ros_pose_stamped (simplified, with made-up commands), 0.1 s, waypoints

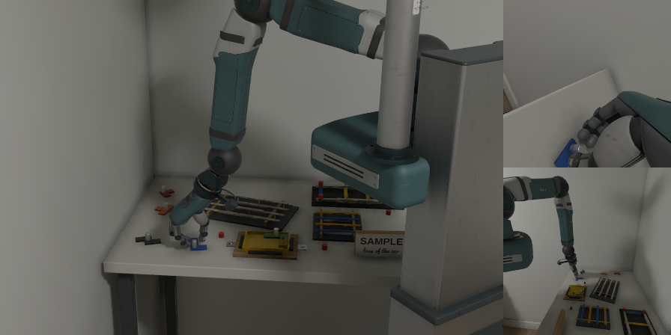R 469 273 30, 20 -31 -93, 42 88 -20, 19, tips 15 30 125, 21 64 125, 4 64 125. Camera -823 923 768, 79 -50 -36, -53 -85 0
pose: {position: {x: 0.4688, y: 0.2733, z: 0.0301}, orientation: {x: 0.202, y: 0.962, z: -0.131, w: 0.133}}
gripper: {position: 0.0191}
thumb: {thumb_x: 0.0147, thumb_y: 0.0299, thumb_z: 0.1247}
index: {index_x: 0.0207, index_y: 0.0643, index_z: 0.1254}
middle: {middle_x: 0.0042, middle_y: 0.0638, middle_z: 0.1254}

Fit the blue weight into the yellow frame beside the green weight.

pose: {position: {x: 0.4603, y: 0.2670, z: 0.0522}, orientation: {x: 0.395, y: 0.916, z: -0.046, w: 0.051}}
thumb: {thumb_x: 0.0146, thumb_y: 0.0301, thumb_z: 0.1247}
index: {index_x: 0.0207, index_y: 0.0643, index_z: 0.1256}
middle: {middle_x: 0.0042, middle_y: 0.0637, middle_z: 0.1254}
